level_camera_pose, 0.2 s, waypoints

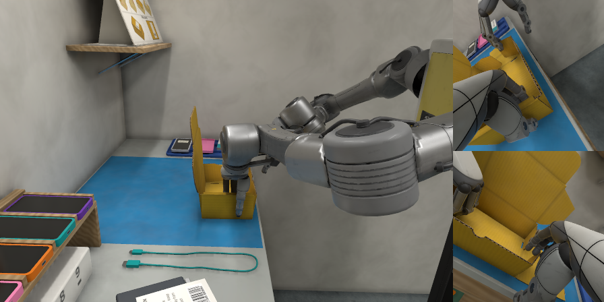R 91 402 959, -16 99 0, -99 -16 4, 76, tips 11 5 134, 25 97 136, 6 97 136, -11 97 131. L 45 440 754, 1 99 -14, 6 -14 -99, 7, tips 17 -40 133, 25 -62 134, 7 -63 134, -11 -63 130. Base. Camera 1316, 1 34 94, 100 -3 0
R523601490484599500401484504076t500500500i500500500m500500500r500500500 L511610439501599486506486401007t500500500i500500500m500500500r500500500 B500500500

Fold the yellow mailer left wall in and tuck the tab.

R523601490484599501401484504075t500501500 L512612439501597478506478403000t499477491i498512495m500506498r500503499
